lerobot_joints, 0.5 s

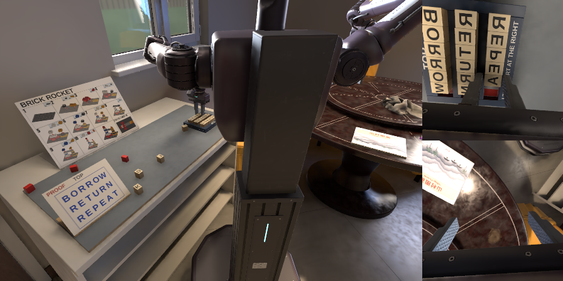R joints -4 130 -4 105 -69 36 112, 399 -467 279, 0 0 -100, 0 100 0, 110. L joints 92 28 -113 69 -71 9 97, 576 203 52, -1 1 -100, 58 82 0, 31. Torso joints 687. Base. Camera -552 162 582, 84 -2 -53, -3 -100 -1
{"right_j1.pos": -3.5, "right_j2.pos": 130.2, "right_j3.pos": -4.2, "right_j4.pos": 105.4, "right_j5.pos": -69.3, "right_j6.pos": 36.3, "right_j7.pos": 112.0, "right_grip.pos": 100, "left_j1.pos": 91.9, "left_j2.pos": 27.8, "left_j3.pos": -112.6, "left_j4.pos": 69.0, "left_j5.pos": -70.5, "left_j6.pos": 9.0, "left_j7.pos": 97.2, "left_grip.pos": 28, "t1.pos": 687.2, "forward.pos": 0.0, "left.pos": 0.0, "turn_left.pos": 0.0}

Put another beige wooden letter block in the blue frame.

{"right_j1.pos": -3.4, "right_j2.pos": 130.4, "right_j3.pos": -4.1, "right_j4.pos": 105.3, "right_j5.pos": -69.4, "right_j6.pos": 36.5, "right_j7.pos": 111.9, "right_grip.pos": 100, "left_j1.pos": 96.4, "left_j2.pos": 31.5, "left_j3.pos": -115.3, "left_j4.pos": 76.1, "left_j5.pos": -69.8, "left_j6.pos": 10.2, "left_j7.pos": 82.0, "left_grip.pos": 34, "t1.pos": 685.5, "forward.pos": 0.1, "left.pos": -0.1, "turn_left.pos": 0.0}
